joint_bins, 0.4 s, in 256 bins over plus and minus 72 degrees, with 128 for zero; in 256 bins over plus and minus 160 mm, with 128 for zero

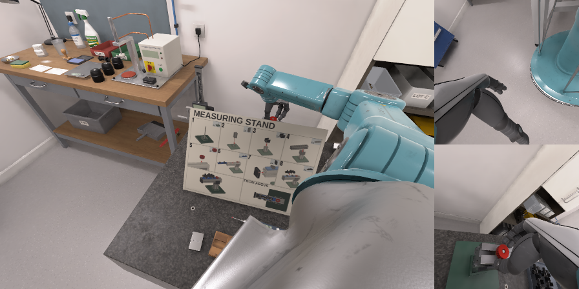R joints 8 73 -8 86 37 -96 104, 337 -669 1007, 0 -1 -100, -28 -96 1, 38, tips 15 20 124, 22 74 126, 4 74 125. L joints -26 29 -32 63 -1 -16 43, 9 325 582, -47 0 -88, -88 0 47, 96, tips 15 12 123, 21 -106 124, 4 -106 125. Torso joints 417. Base. Head -48 45. Camera 90 -61 1476, 47 -53 -71, -74 -67 0

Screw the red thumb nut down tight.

104 178 94 142 156 200 131 102 128 128 128 128 128 128 128 128 128 128 128 128 128 128 128 128 255 128 128 128 128 128 128 128 128 128 128 128 128 128 128 128
